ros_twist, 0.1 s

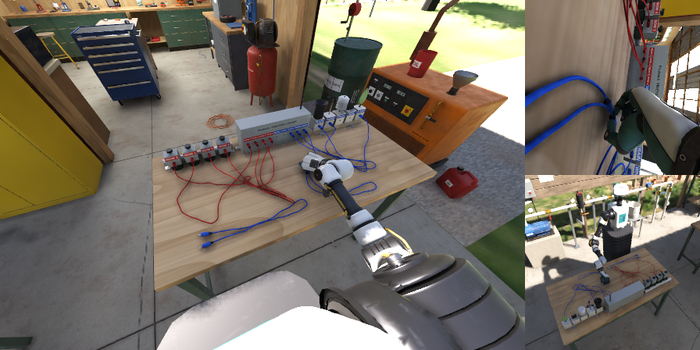R 548 -478 9, 55 -50 -67, 68 74 0, 2, tips 18 35 105, 18 60 106, 7 44 65, -10 41 58, -21 40 52. Base. Head -22 48. Camera 70 -35 635, 61 -25 -75, -37 -93 0

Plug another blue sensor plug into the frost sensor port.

twist: {linear: {x: -0.006, y: 0.004, z: 0.066}, angular: {x: 0.00, y: 0.00, z: 0.00}}
gripper: {position: 0.000}
thumb: {thumb_x: 0.000, thumb_y: 0.000, thumb_z: 0.000}
index: {index_x: 0.000, index_y: 0.000, index_z: 0.000}
middle: {middle_x: 0.000, middle_y: 0.010, middle_z: 0.001}
ring: {ring_x: 0.004, ring_y: 0.006, ring_z: -0.014}
little: {little_x: -0.005, little_y: 0.010, little_z: -0.010}
cmd_vel: {linear: {x: 0.000, y: 0.000}, angular: {z: 0.00}}
head: {pan: 0.00, tilt: 0.00}
